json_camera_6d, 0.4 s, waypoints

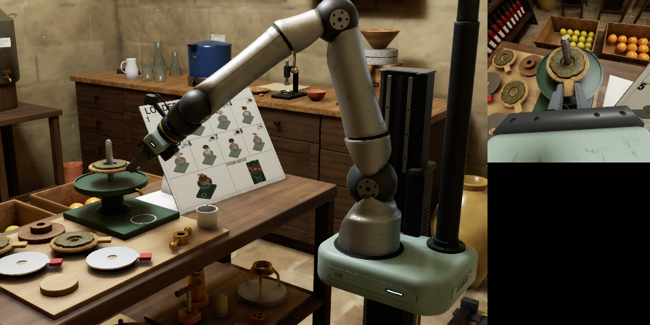R -261 6 1419, -69 59 41, 32 -26 91, 20. Base. Camera 548, -1 -96 -28
{"arm": {"position": [-0.261, 0.006, 1.419], "rotation": [-0.647, -0.763, 0.002, 0.316, -0.265, 0.911], "gripper": 0.020}, "base": [0.000, 0.000, 0.000]}

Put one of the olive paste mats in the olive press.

{"arm": {"position": [-0.260, 0.037, 1.428], "rotation": [-0.648, -0.761, -0.009, 0.303, -0.268, 0.915], "gripper": 0.000}, "base": [-0.001, 0.000, 0.000]}
